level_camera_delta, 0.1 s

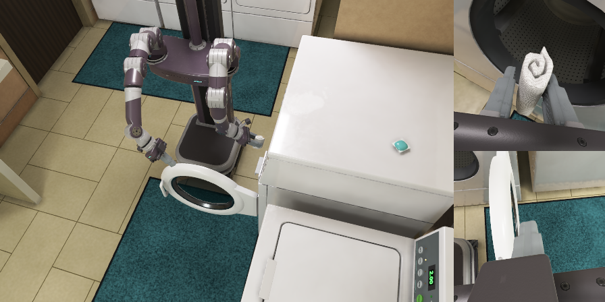R -340 1390 882, 61 75 -26, -25 -13 -96, 0. L 53 1606 1133, 79 62 0, 5 -7 -100, 36. Camera 2280, -6 83 56, 100 7 0

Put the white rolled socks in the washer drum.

R500514500 L500515500500500500491
